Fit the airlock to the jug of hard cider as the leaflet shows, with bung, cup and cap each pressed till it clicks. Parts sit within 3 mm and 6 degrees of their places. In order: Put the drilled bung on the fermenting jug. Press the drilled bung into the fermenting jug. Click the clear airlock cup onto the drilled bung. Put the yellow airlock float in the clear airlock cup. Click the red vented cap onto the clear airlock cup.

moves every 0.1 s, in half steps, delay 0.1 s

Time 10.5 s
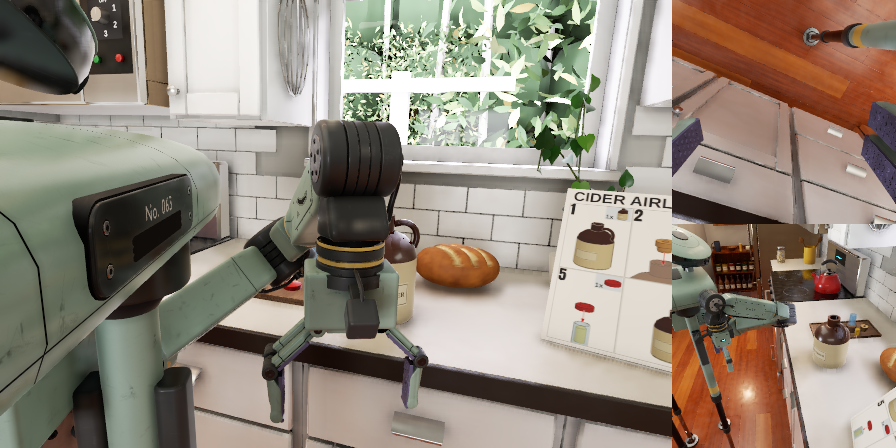C511 R506566343500600500401500488120e479546418

hold
R500494500
R500480500e500482500
R500464500e500464500
R500450500e500450500
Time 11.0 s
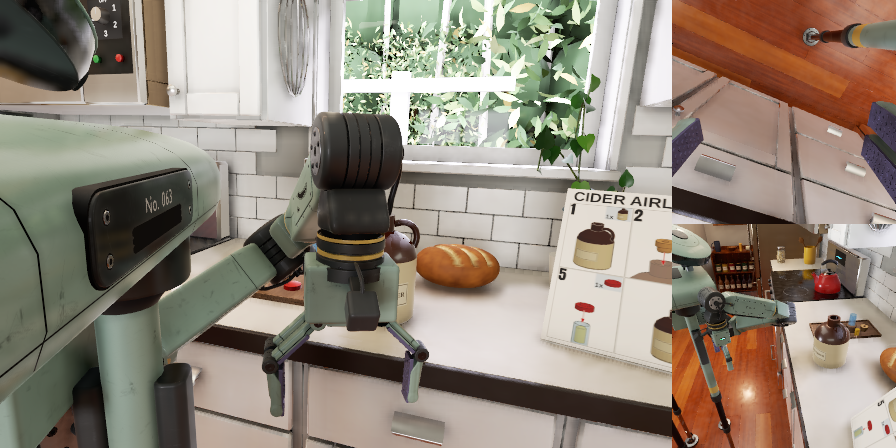C511 R506563343500600500401500488120e479545418

R500446500e501448498
R500446500e501450498
R500456500e500454500
R500472500e498466504
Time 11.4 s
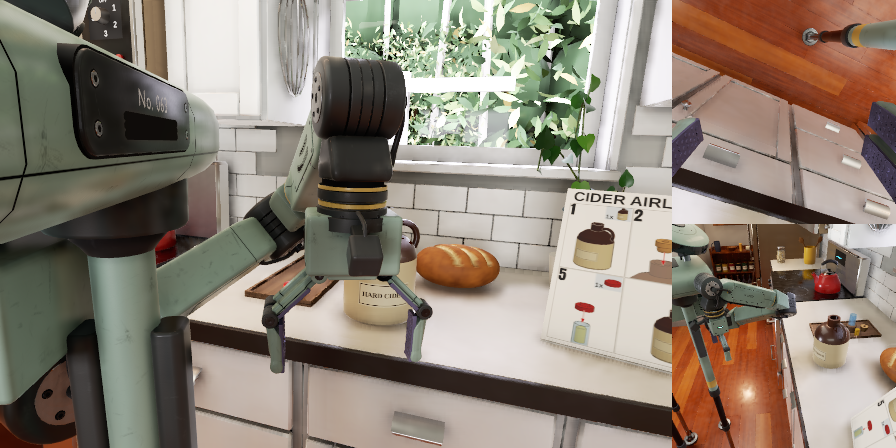C511 R506552343500600500401500488120e479535418

hold
hold
hold
hold
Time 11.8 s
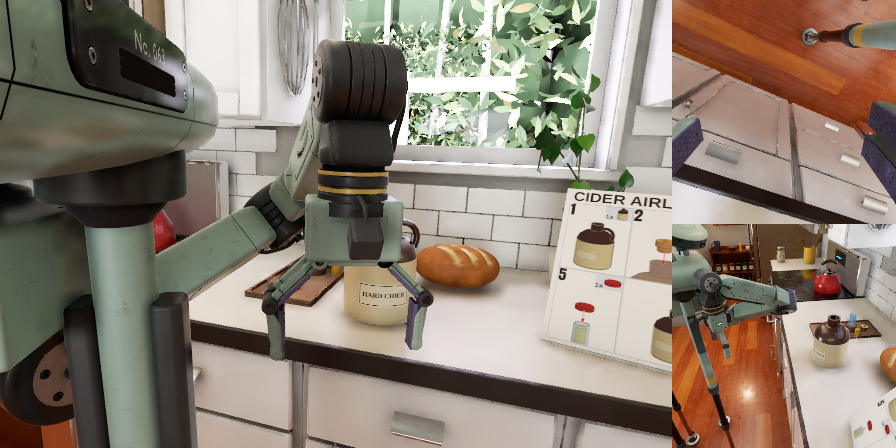C511 R506549343500600500401500488120e479530418

hold
B501500498
B503501489
B507502475
B512502459
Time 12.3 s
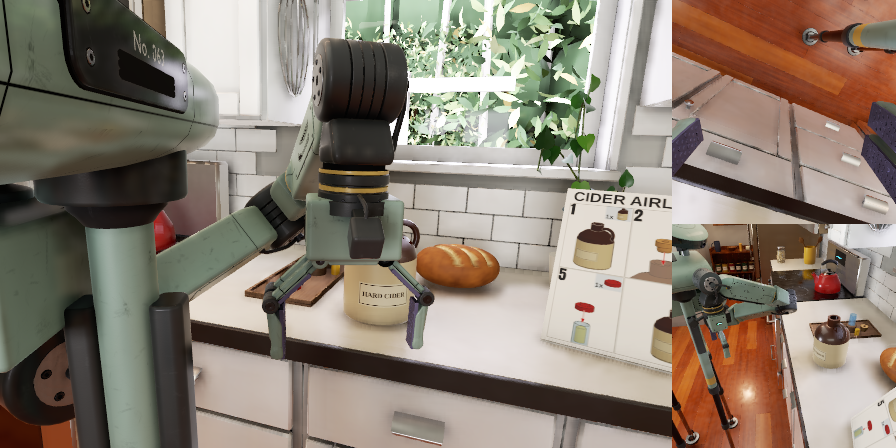C511 R507549343500600500401500489120e480530418

B517502445
B520503436
R500500500 B522504430
B522504428
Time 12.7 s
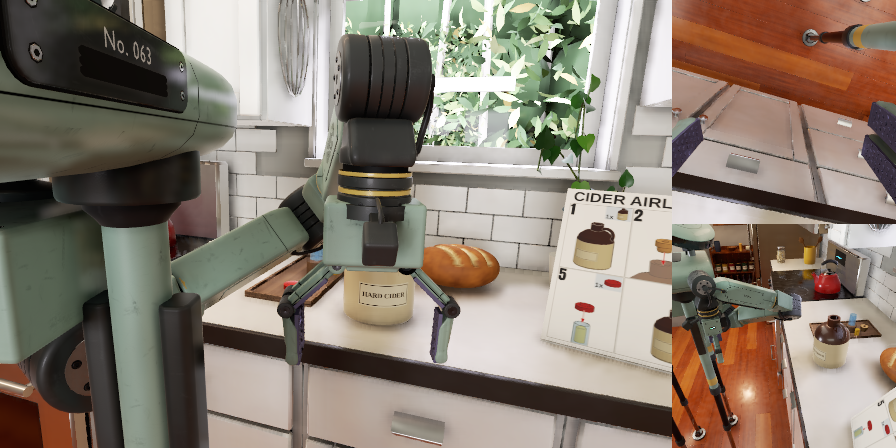C511 R512549338500600500400500503120e496530416

B521503432
B518502440
B515502450
B510502465
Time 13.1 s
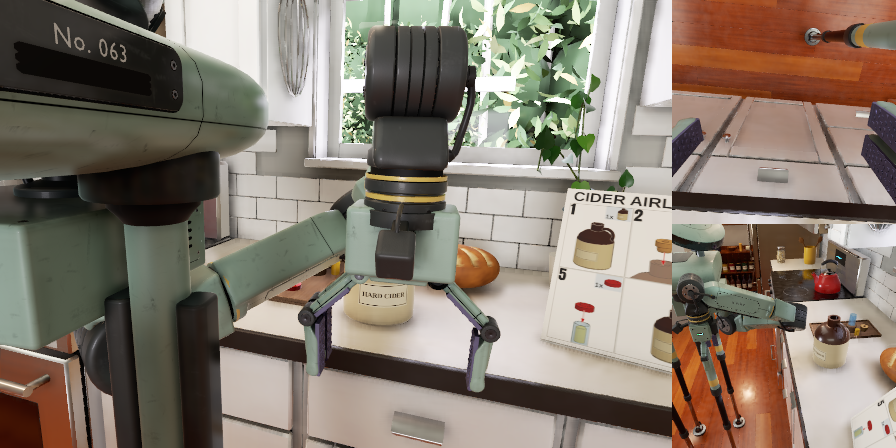C511 R517549330500600500403500523120e516530410

B505501482
hold
hold
hold
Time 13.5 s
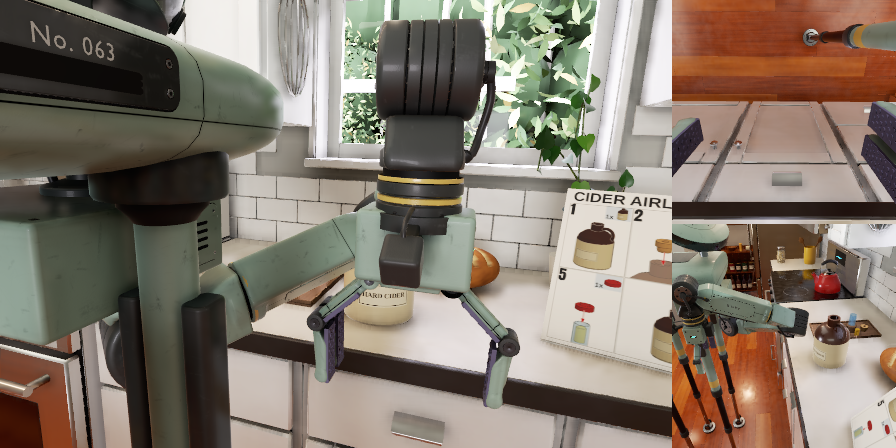C511 R518549327500600500404500529120e524530407

hold
hold
R500490530497488501460e465478541
R498478565497476501460e423452584
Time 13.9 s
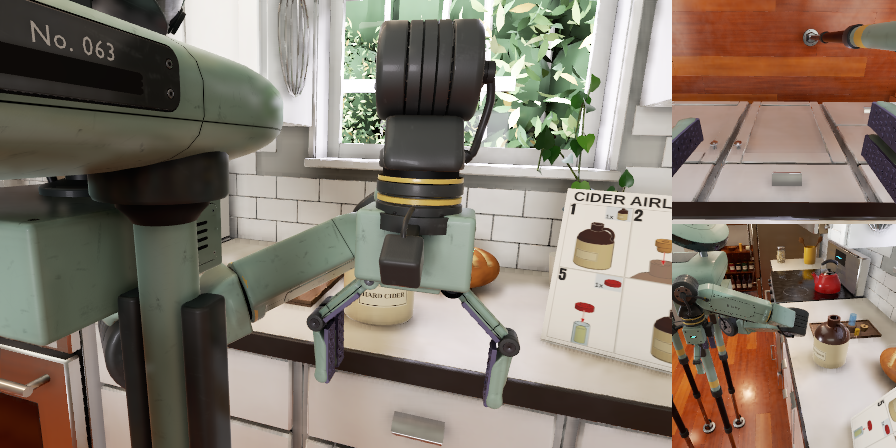C511 R518549328500600500404500529120e523530407

R498464601496462500460e376436617
R497458618494454499460e366460615
R497456629493450501460e355474605
R496458631493450501460e361490586
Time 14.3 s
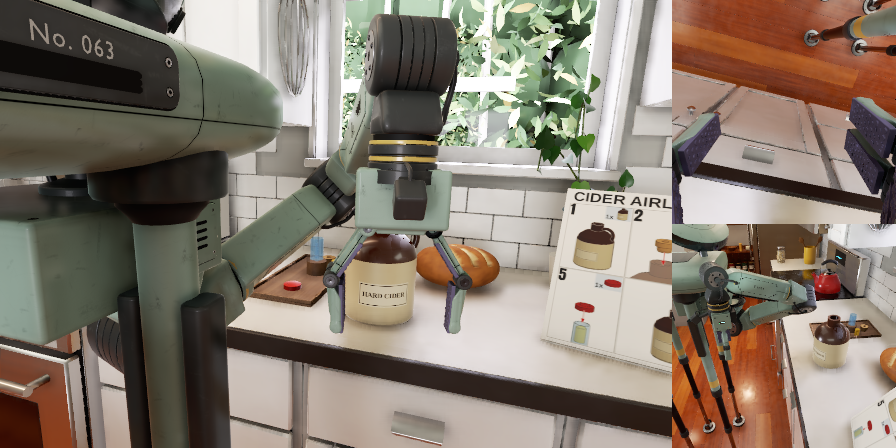C511 R518542349501600496400501501095e502521428

R496458631496450500466e353486568
R498458632496448500500e362492552
R497458634496448498500e361486534
R499462634496446498500e373490522
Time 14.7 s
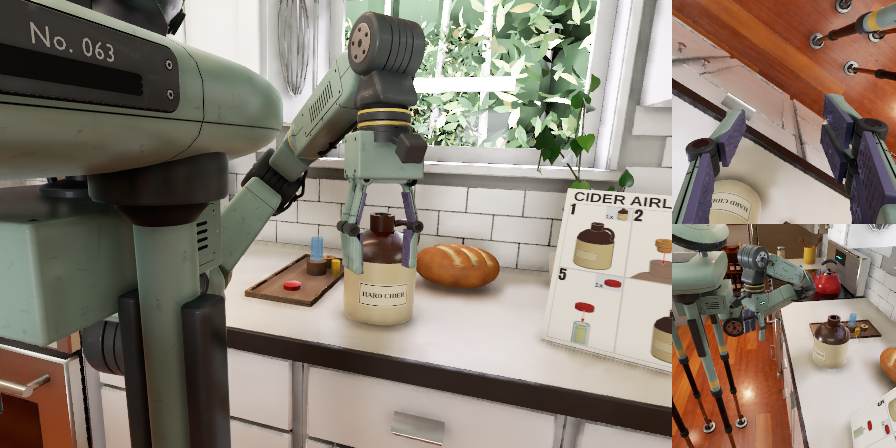C511 R517533376503600491406499465058e472519442

R498464636497446497500e383490509
R500464637495444496500e390484497
R500468637497444497500e410486492
R500470637497444497500
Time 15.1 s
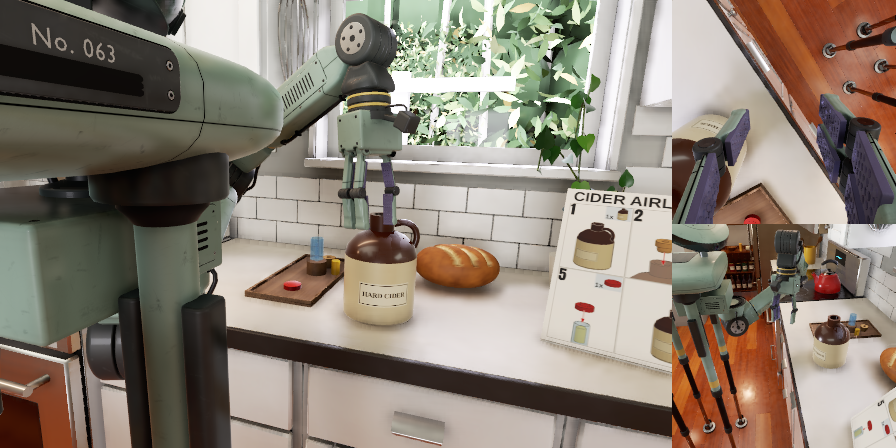C511 R516526404509599489426499432056e447517445

R502476638498444495500
R501480640500442496500
R499486643502440496500
R500490642502440496500
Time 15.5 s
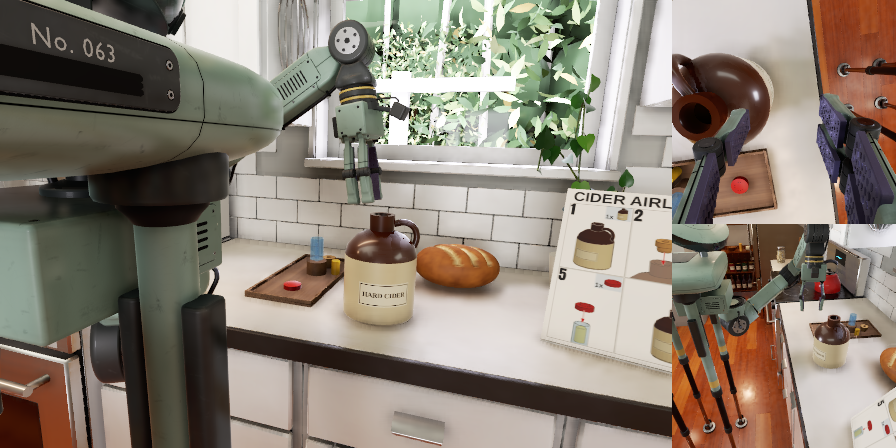C511 R515521432515598492459499409056e436516443

R501498644502438496500
R500506642502438496500
R499516643502436496500
R499524639503438497500
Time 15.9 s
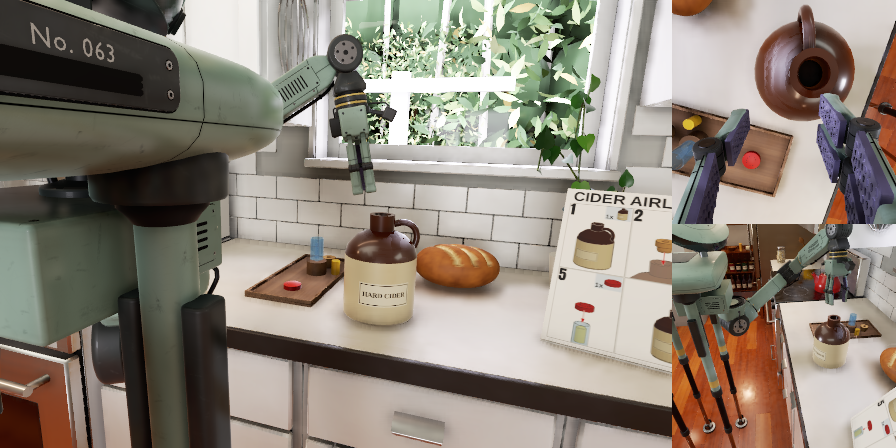C511 R515520461520598499501499400056e433514442

R496536636503438497500
R495546633503438497500
R489560628503436497500
R484570619504438500500
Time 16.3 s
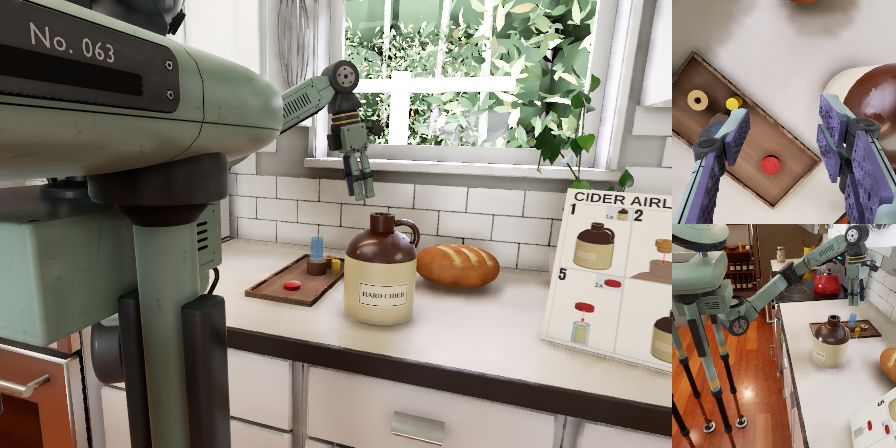C511 R513528489520598508544498410056e435515443

R468582610504440500500
R457590601503444499500
R443598587503450499500
R443600571502456501500
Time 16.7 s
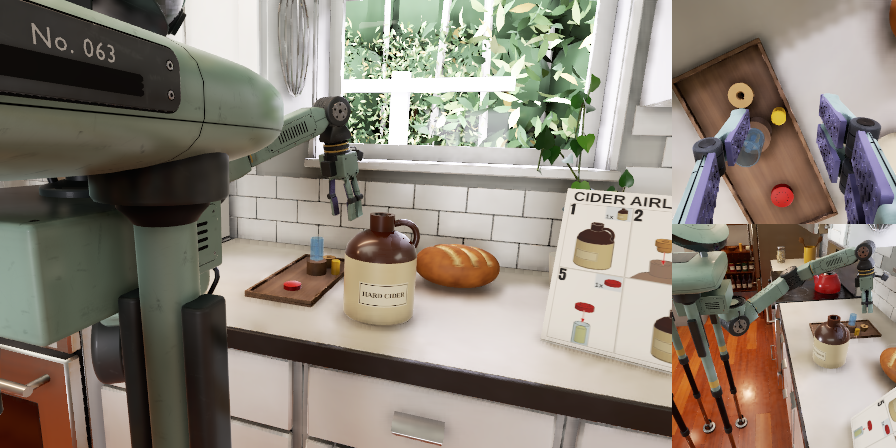C511 R505544510515597516576499435056e434521446

R454598552502468501500
R475580533502482501500
R488552517
hold
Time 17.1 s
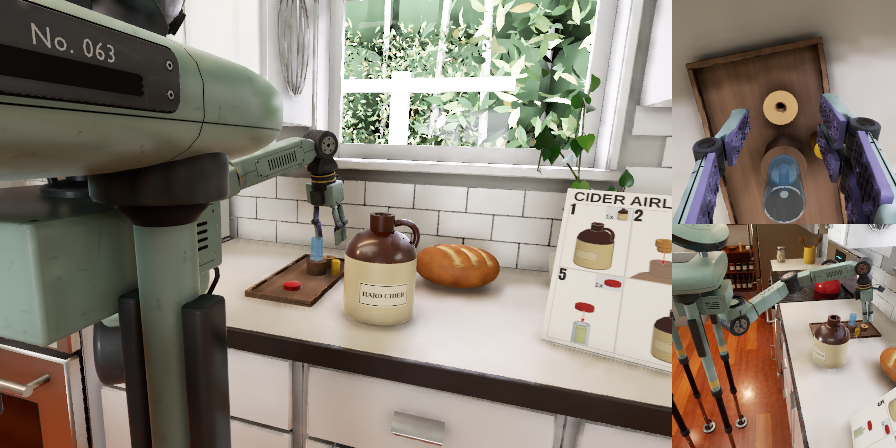C511 R497562520511597519587500451056e428529448

R503502499500500500500
hold
R500504500500498500500
R499526497500494500500
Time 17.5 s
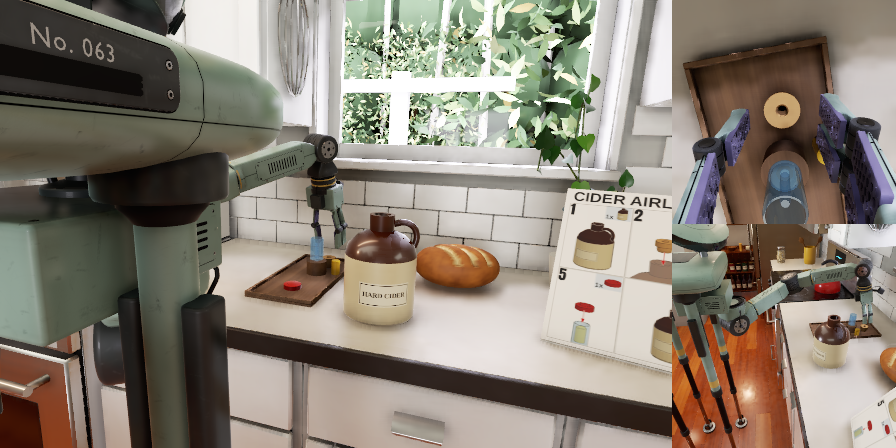C511 R497563520511597520588500452056e428531448

R495550496500490500500e482528506
R498554499500492500500
R500542504
R503522503
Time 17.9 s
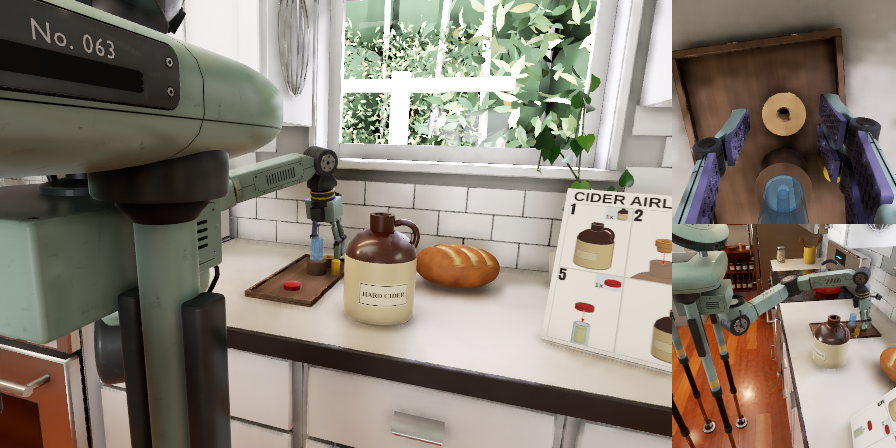C511 R496572520510597520590500457056e425535449

R502508501
hold
R500500500500500500463
hold
hold
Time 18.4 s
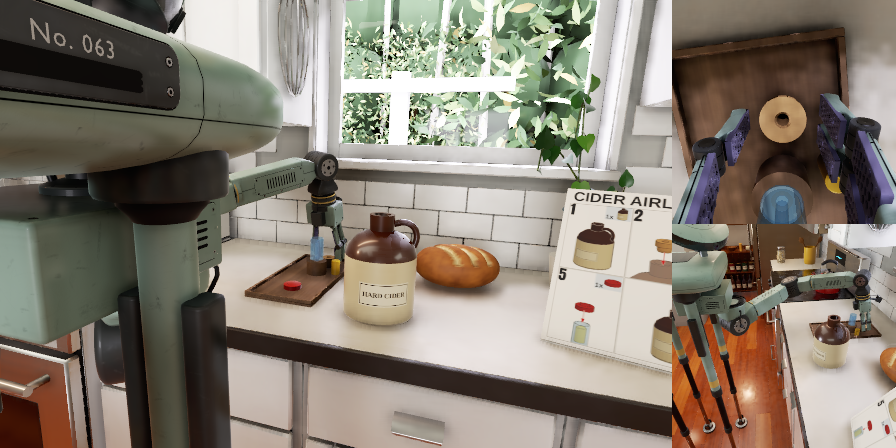C511 R497574520510597520590500457056e425536449

hold
hold
hold
hold
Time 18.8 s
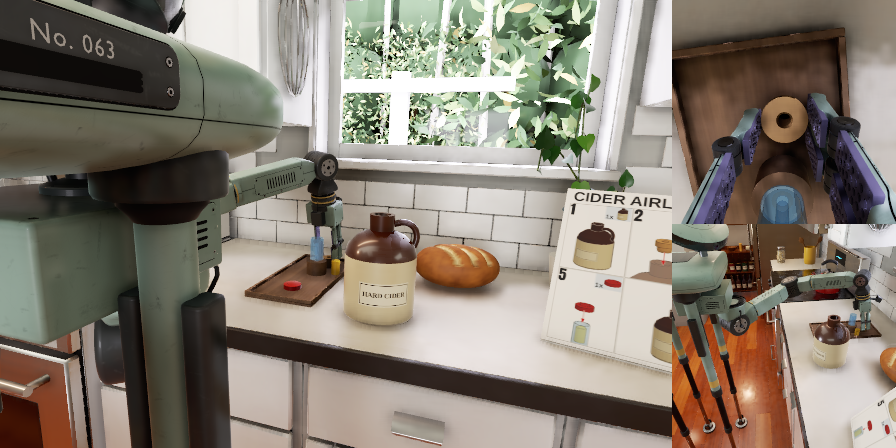C511 R496574520510597520590500457037e425536449

hold
hold
hold
R501476498
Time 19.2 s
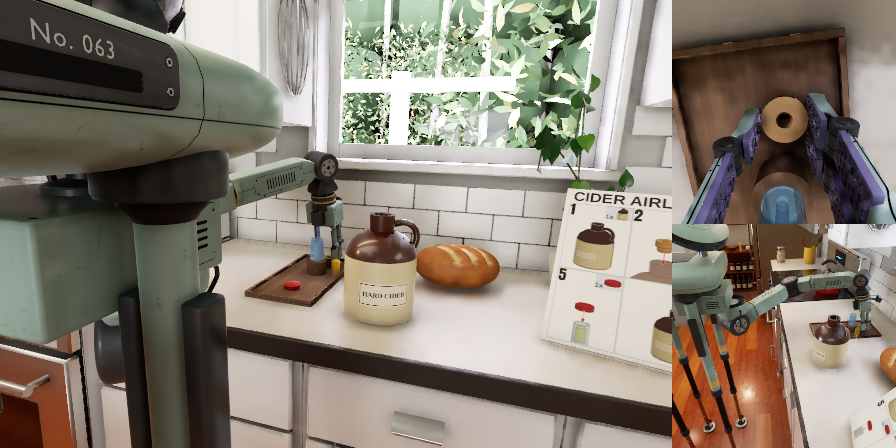C511 R496574520510597520590500457036e425536449

R504450495
R519420482500502500500
R536404467
R548394449500504500500
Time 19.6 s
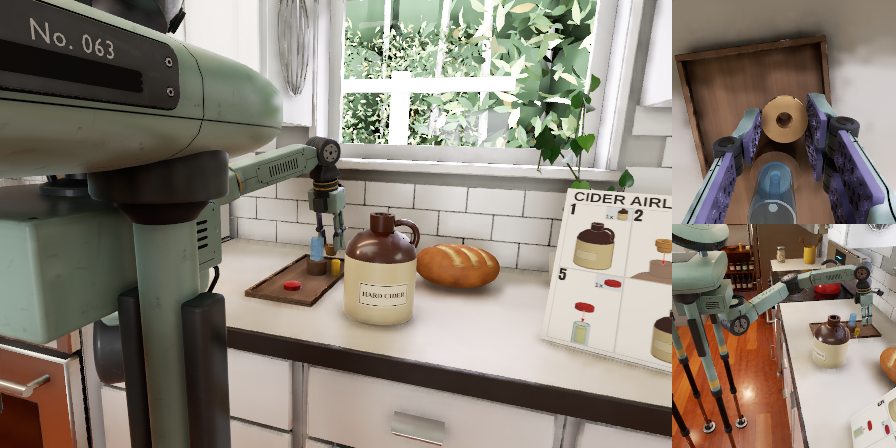C511 R499563518510597520590500456036e427532448

R550396434500504500500
R542402422502504501500
R535406413
R524410404501502498500
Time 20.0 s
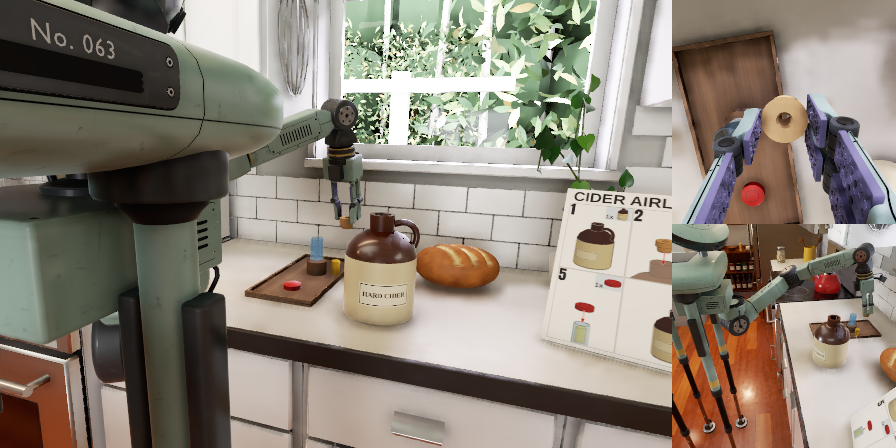C511 R508541504511597521589500454036e433520445

R516414396501502498500
R510424391501504498500
R513432384500506500500e491464475
R514450382497506501500
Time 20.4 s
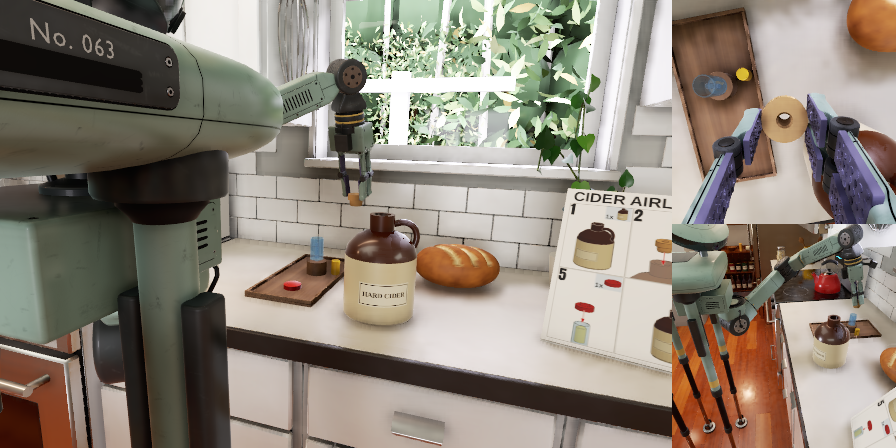C511 R512524482512597523588500452036e432510439

R518464373497506501500
R521484370496508500500
R523500371495510502500
R521514389495510502500e509498499
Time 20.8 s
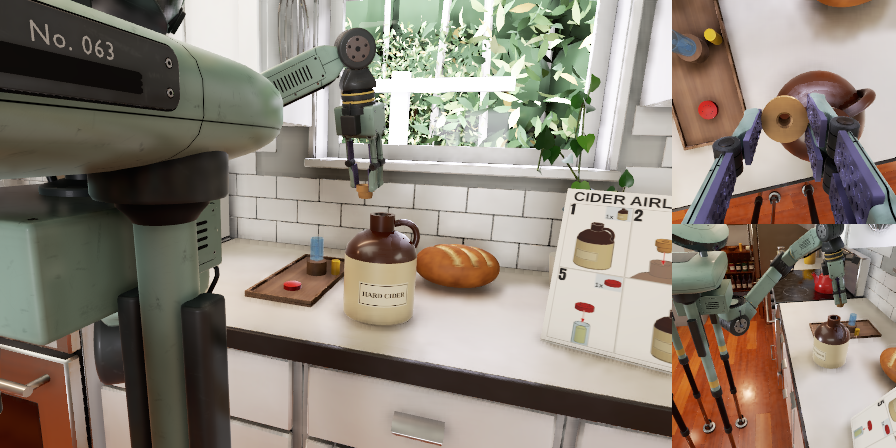C511 R516518456513597521585500447036e430504435

R518518416495508502500
R510514452
R503506482
hold
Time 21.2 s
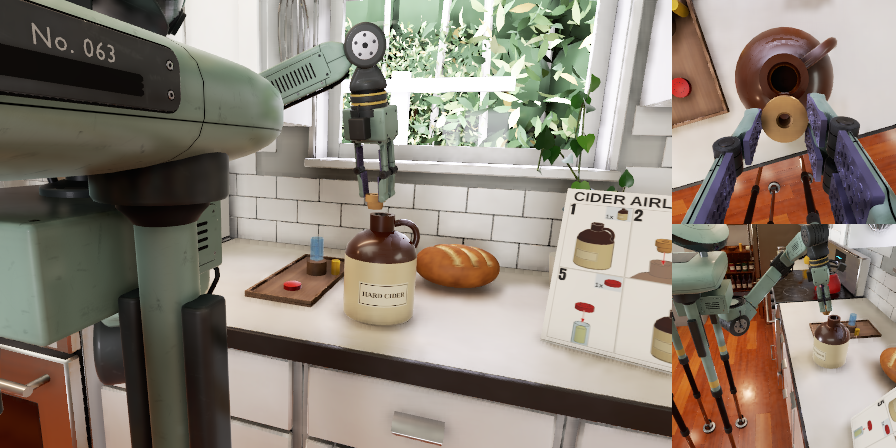C511 R520521441513597519582501443036e432503434

R501502503
hold
hold
R512504518
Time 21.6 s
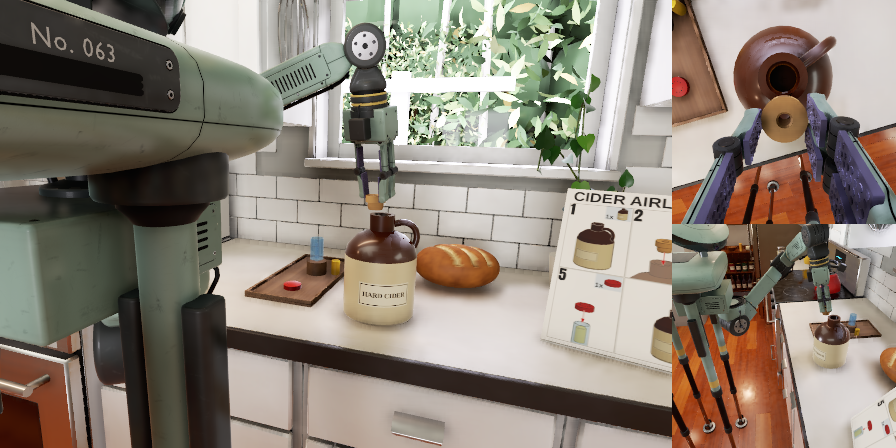C511 R520521441513597518582500443036e432503434

R522508535500502500500
R525512539
R519514528
R508516512
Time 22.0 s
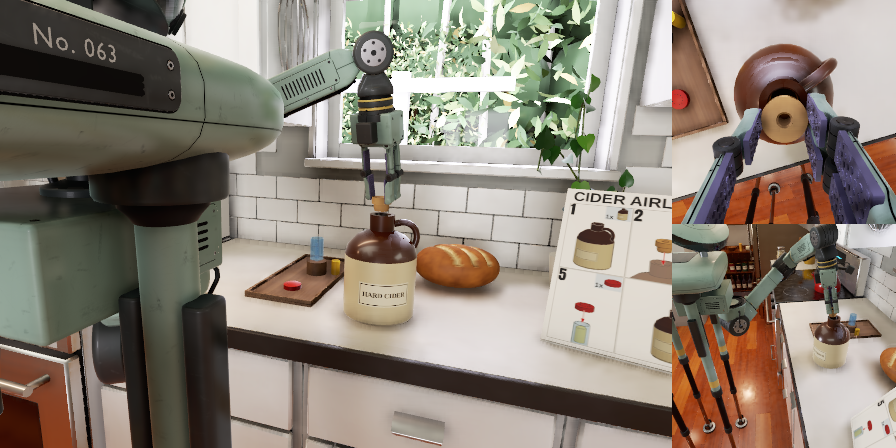C511 R523523448512598518582500443036e435504436

R503518503
R500522500
R500524500
R500518500
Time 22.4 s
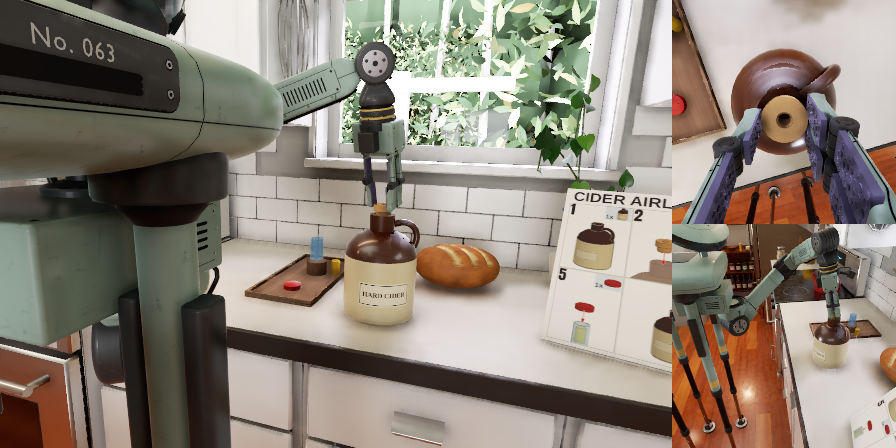C511 R524527448513597519582500443036e435505437

hold
R500506500
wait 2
R500510500
R501516503
R501520503
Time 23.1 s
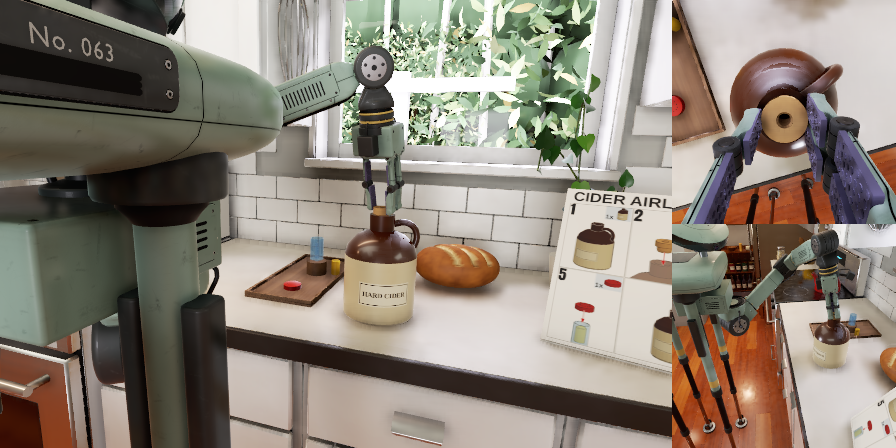C511 R524528448513597519582500443036e434506437

R501524503
hold
hold
R501508503
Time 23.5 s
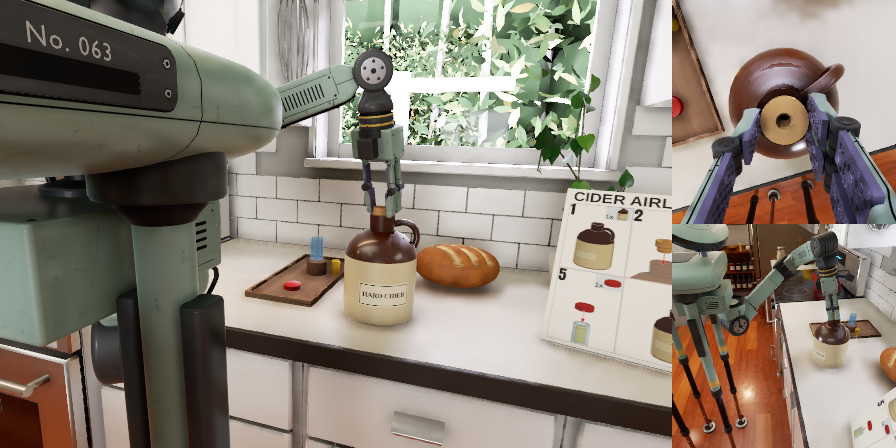C511 R524529448514597519582500443037e434507437

R501502503
R502500501
hold
hold
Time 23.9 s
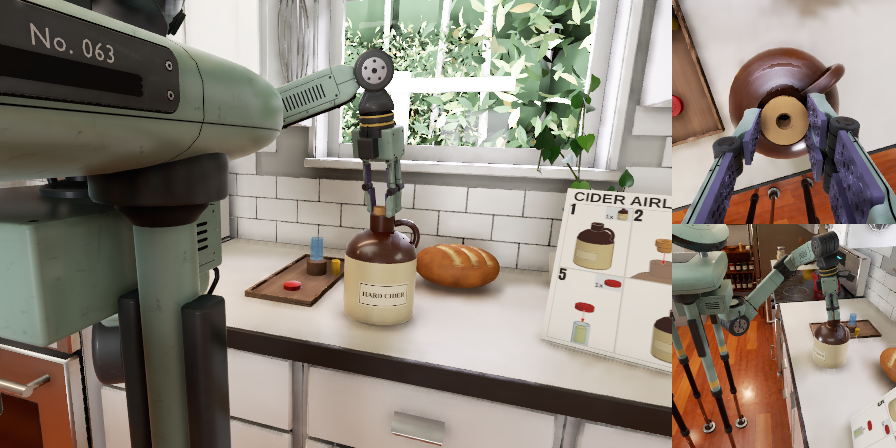C511 R524529449513597518582500443036e434507437

R500500500
R500500500500500500517
hold
hold
hold
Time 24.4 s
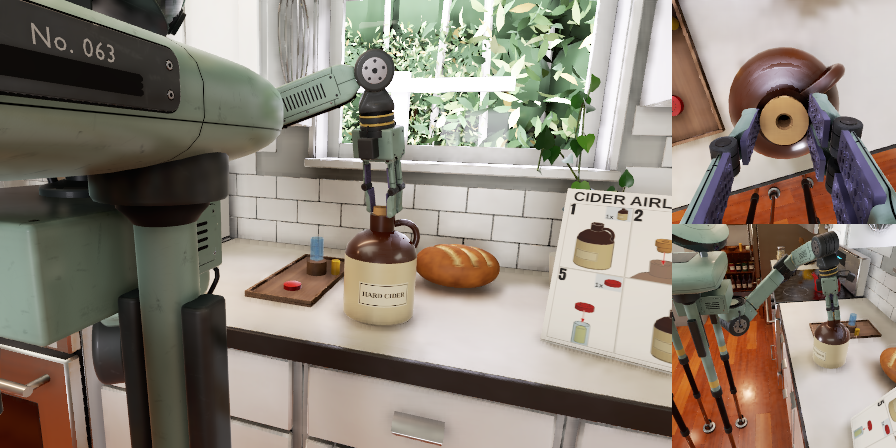C511 R524529449513597518582500443043e434507437

hold
hold
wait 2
R499480502
R500462504
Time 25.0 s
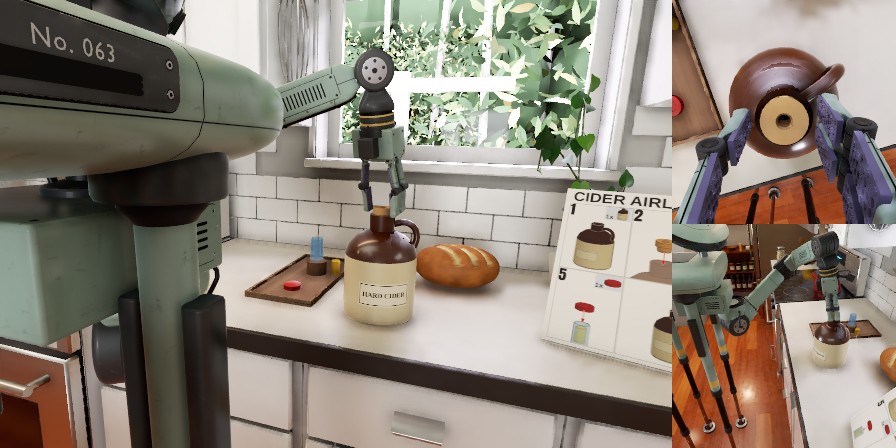C511 R524529449513597518582500443053e434507437

R502464512
R503482519
R504494517
hold
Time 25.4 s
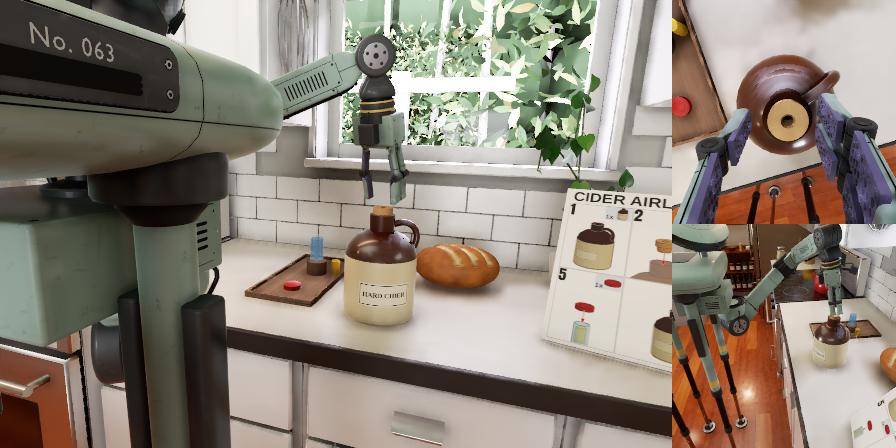C511 R524523451513597518582500443053e436504436

hold
hold
R500500500500500500460
R500500500500500500460
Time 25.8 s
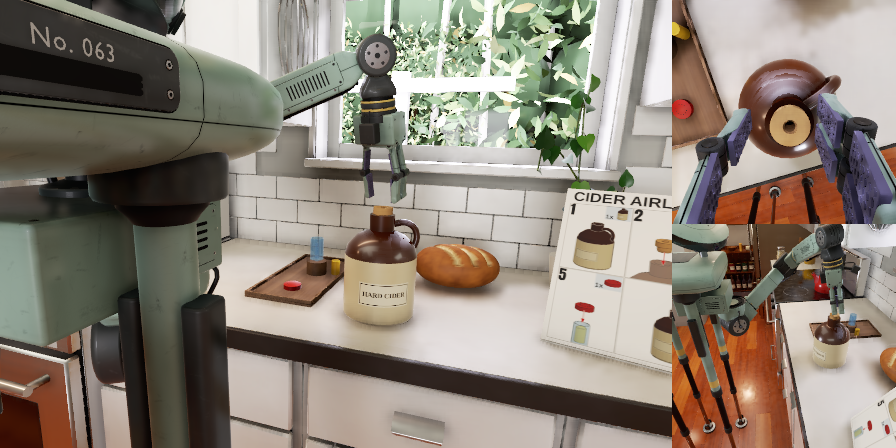C511 R525522452513597518582500443053e437504436

R500500500500500500460
R500500500500500500460
R500500500500500500460
hold
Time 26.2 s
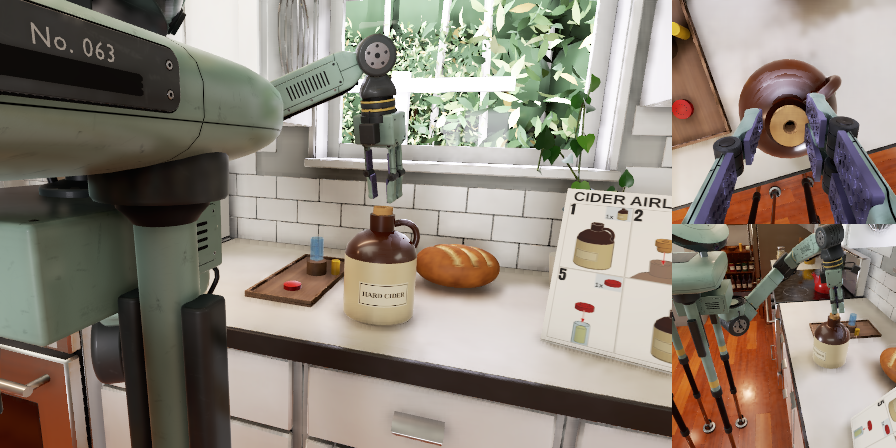C511 R525522452513597518582500443031e437504436

hold
hold
hold
hold
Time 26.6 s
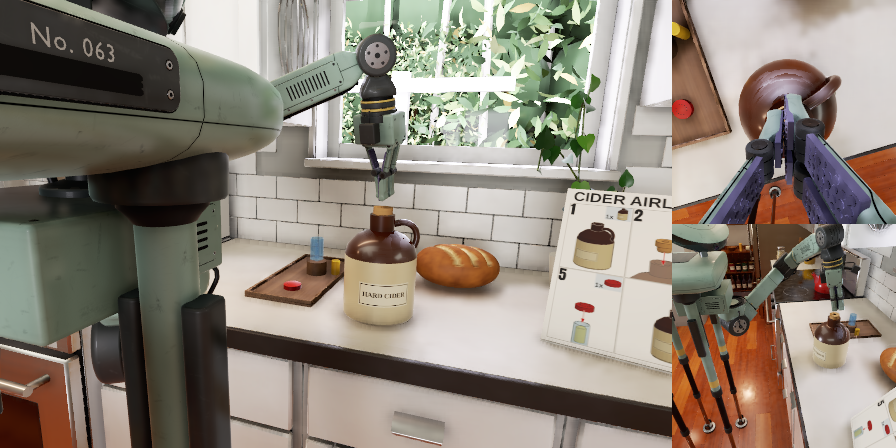C511 R525522452513597518582500443000e437504436

hold
hold
R500512500
R500524500
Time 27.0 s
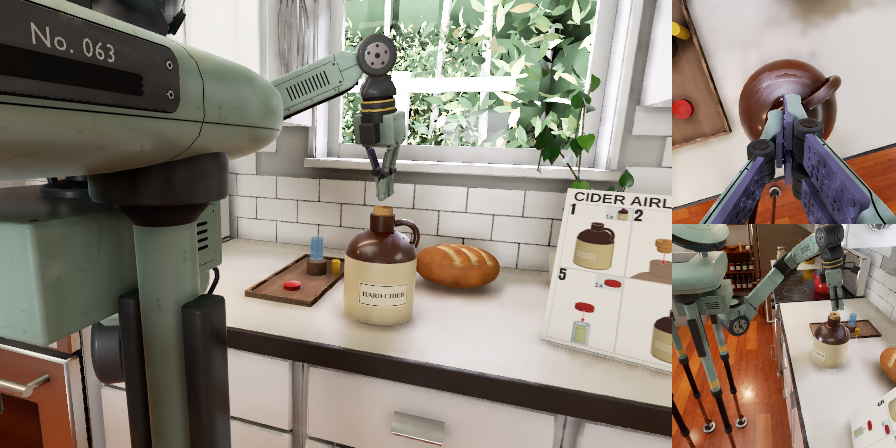C511 R525522452513597518582500443000e437504436

R500526500
R500518500
R501518503
R503522503e498514510
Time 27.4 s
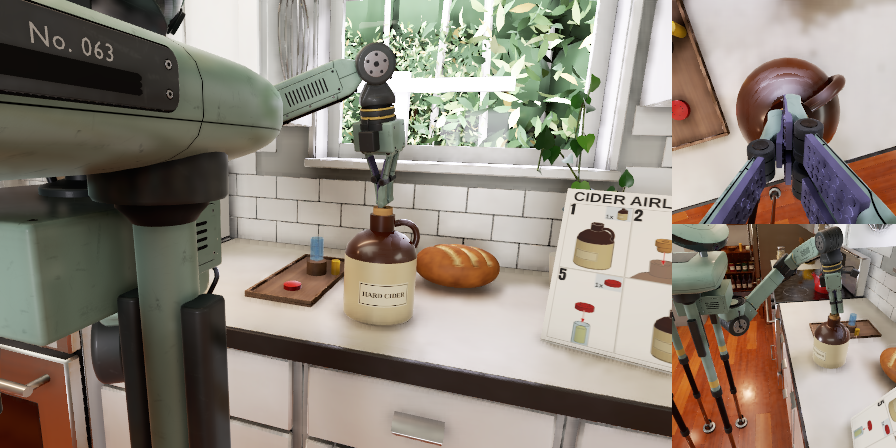C511 R524526451513597519582500443000e435505437

R503524503
R501522503
R501510503
R500496500
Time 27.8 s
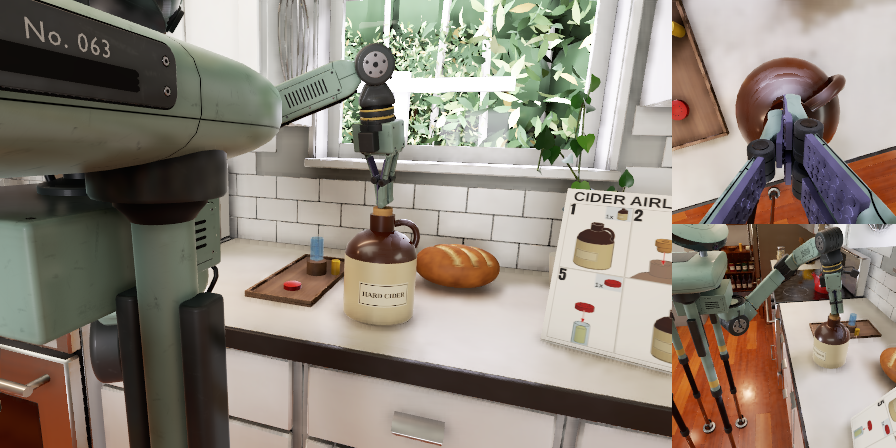C511 R524526452513597518582499443000e436506438

R500486500
R500476500
R501480498
hold
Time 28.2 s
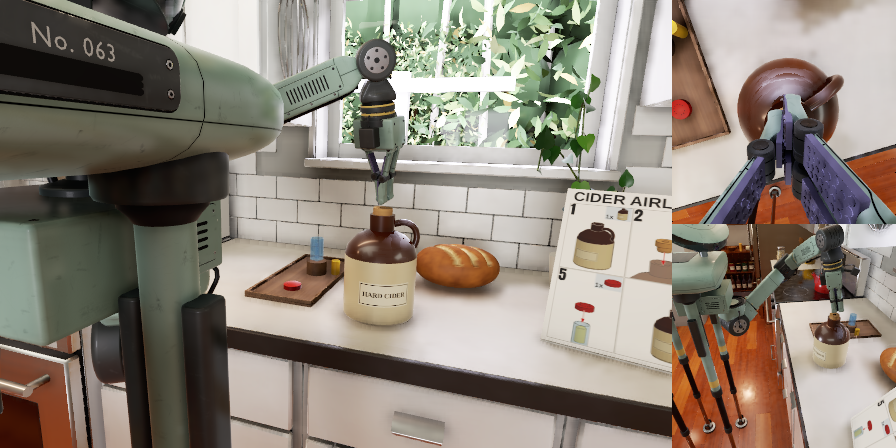C511 R524524452513598518582500443000e436505437

hold
hold
R481490524501500498540
R460482553503500497540
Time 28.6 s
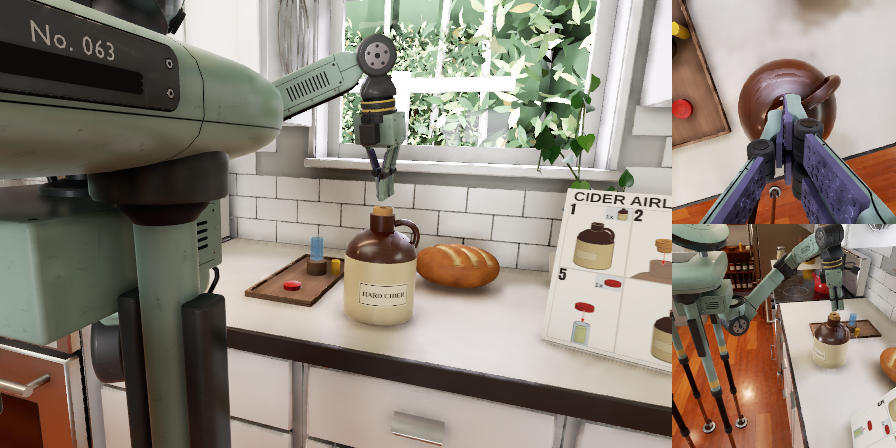C511 R525522452513597518582500443000e437504437

R437486582503500497540
R424500596503500497540
R418524606503500497540
R419546602505500498538
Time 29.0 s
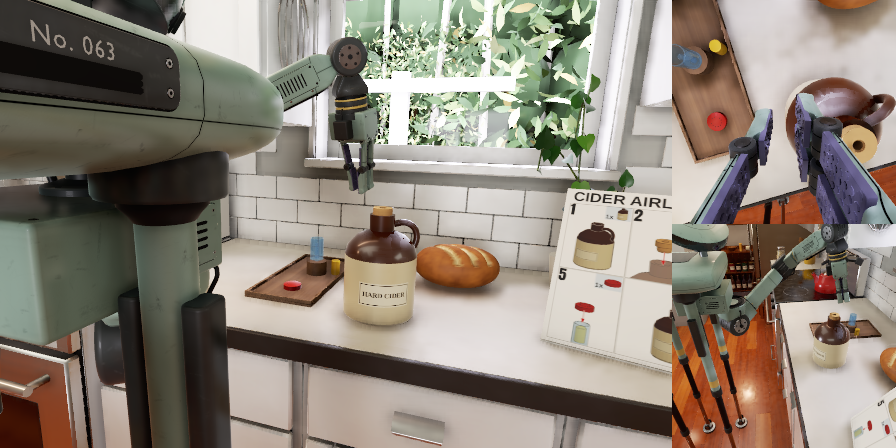C511 R511521469515597521582499443023e428508437

R423566600
R425572594504500500500e446564514
R426578592505500498500e446564509
R433580586506500496500e450558505
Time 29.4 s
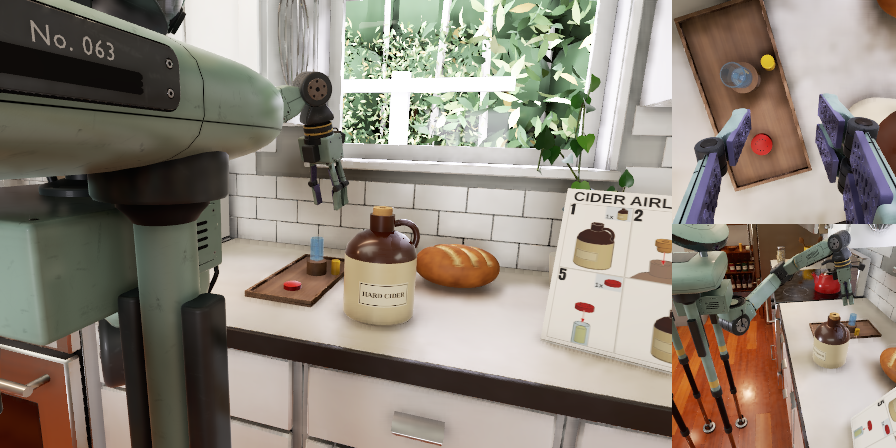C511 R495534489516596523582500443057e416519439

R456578566e463552504
R478572545503498499500
R494546524
R499518508
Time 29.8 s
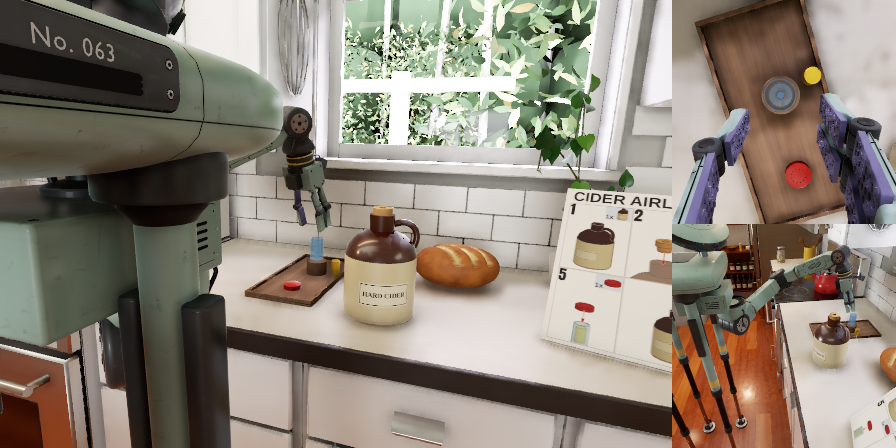C511 R486550501518595525582500443057e408530440

hold
hold
R507526509
R513552516
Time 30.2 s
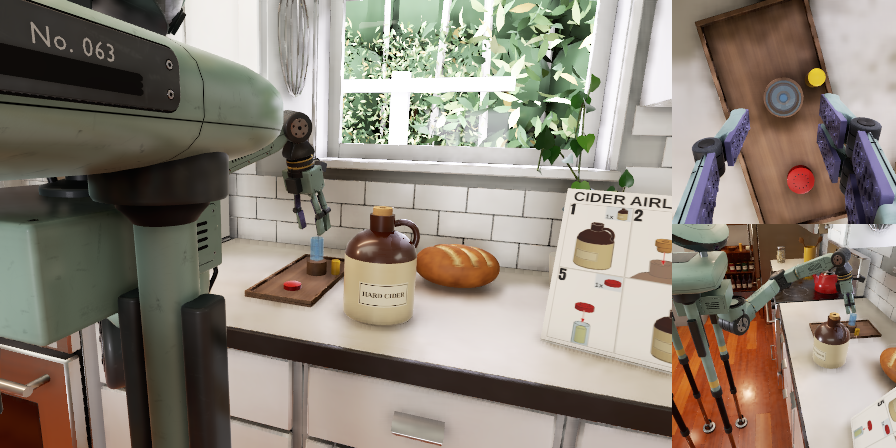C511 R486550502517595525582500443057e408531440

R515570520
R514566519
R511556515
R509540510
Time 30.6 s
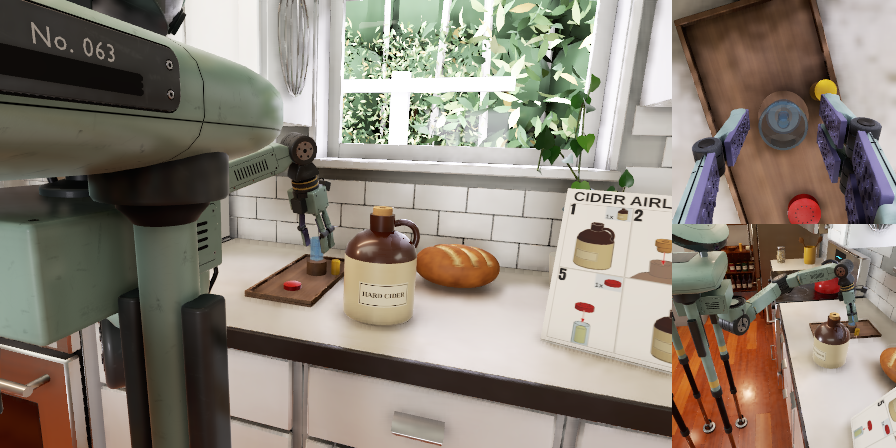C511 R489564506517595525582500443057e409537443

R505522504
R502508501
hold
R500500500500500500461
hold
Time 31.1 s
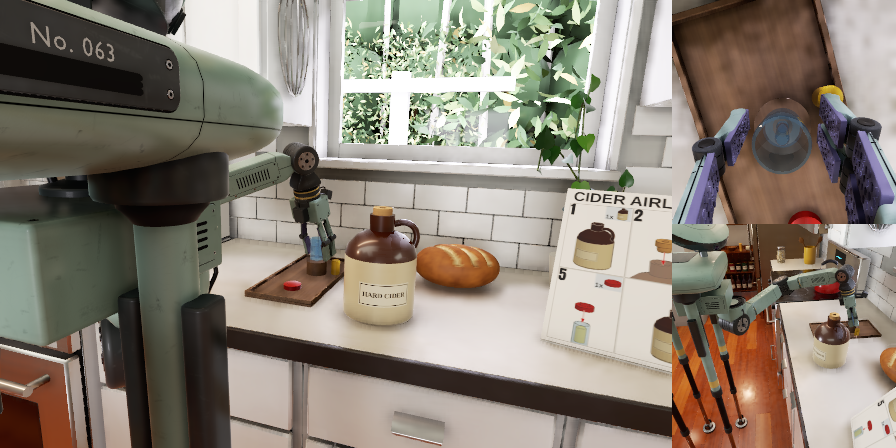C511 R490568507517595525582500443057e409539443

R500498500
hold
hold
hold
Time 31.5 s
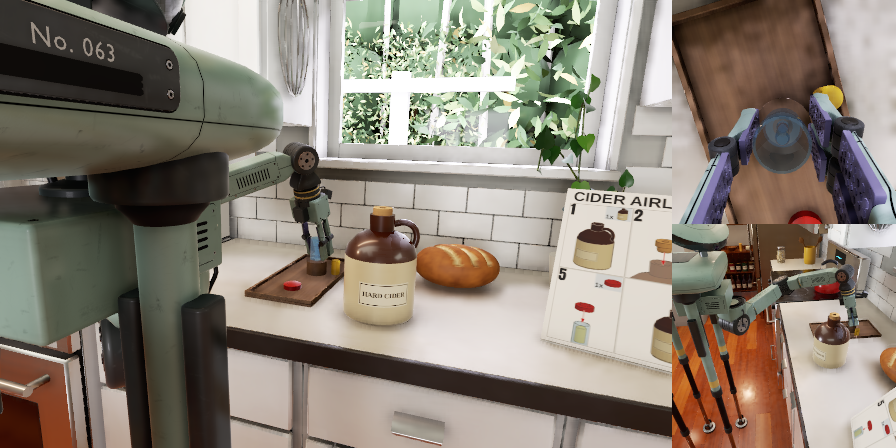C511 R490568507517595525582500443036e409539443

hold
hold
hold
hold
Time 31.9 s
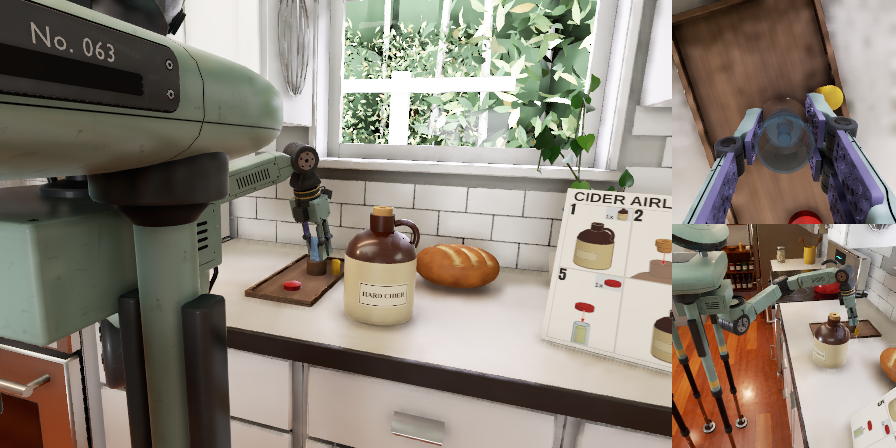C511 R490568507517595525582500443034e409539443

R500476500
R501450498
R504418486500504500500
R507400468500506500500
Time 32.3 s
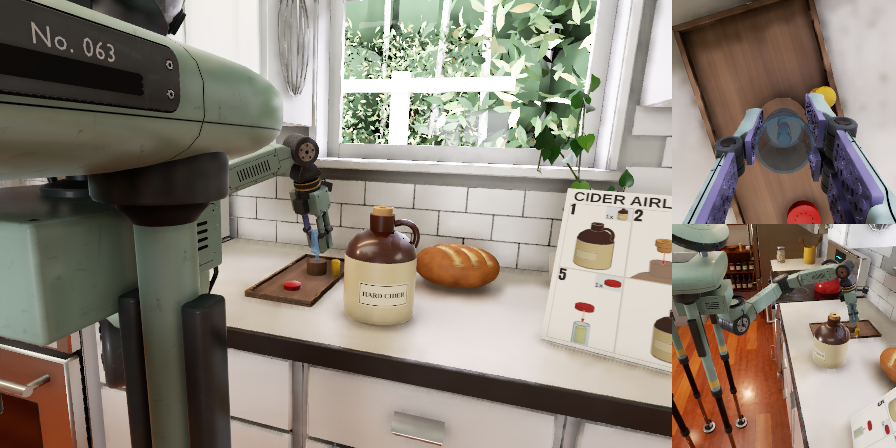C511 R490561506517595525582500443034e410537443

R514396441500512500500
R522400418500516500500e507456488
R528408405500518500500
R531410402497518501500
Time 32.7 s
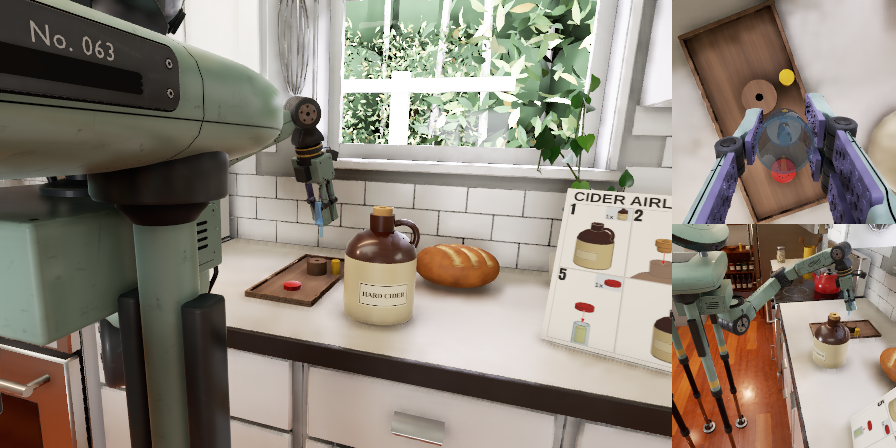C511 R494540493520595524577500436034e412527441

R532412400497518501500
R532414400497520501500
R533420399500520500500
R539426395500520500500
